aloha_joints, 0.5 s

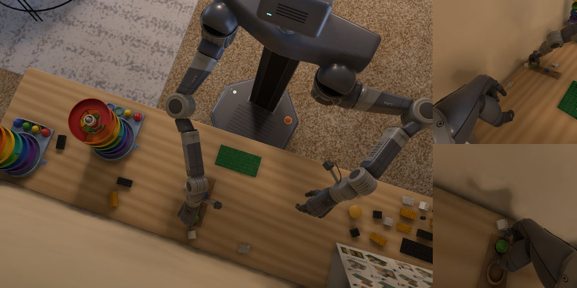R joints -2 63 -81 35 41 -41 55, 681 14 746, 0 14 -99, 100 0 0, 29, tips 15 17 124, 15 77 126, 6 44 74, -10 40 66, -21 39 59. L joints 96 92 -88 107 110 -51 -4, 431 333 998, 2 -27 -96, -97 24 -8, 23, tips 15 -21 124, 15 -73 125, 6 -43 74, -10 -40 66, -22 -39 59. Torso joints 548. Base. Camera 642 98 2250, -19 -11 -98, -49 87 0
[1.676, 1.605, -1.531, 1.870, 1.924, -0.883, -0.073, 0.24, 0.015, -0.021, 0.124, 0.015, -0.073, 0.125, 0.006, -0.043, 0.074, -0.010, -0.040, 0.066, -0.022, -0.039, 0.059, -0.028, 1.100, -1.410, 0.607, 0.722, -0.717, 0.959, 0.30, 0.015, 0.017, 0.124, 0.015, 0.077, 0.126, 0.006, 0.044, 0.074, -0.010, 0.040, 0.066, -0.021, 0.039, 0.059, 0.548, 0.000, 0.000, 0.000]

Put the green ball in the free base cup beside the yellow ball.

[1.675, 1.604, -1.531, 1.870, 1.924, -0.883, -0.074, 0.24, 0.015, -0.021, 0.124, 0.015, -0.073, 0.125, 0.006, -0.043, 0.074, -0.010, -0.041, 0.066, -0.021, -0.039, 0.059, -0.030, 1.100, -1.410, 0.605, 0.723, -0.716, 0.959, 0.19, 0.015, 0.024, 0.124, 0.015, 0.068, 0.126, 0.006, 0.043, 0.074, -0.010, 0.040, 0.066, -0.021, 0.039, 0.059, 0.548, 0.000, 0.000, 0.000]
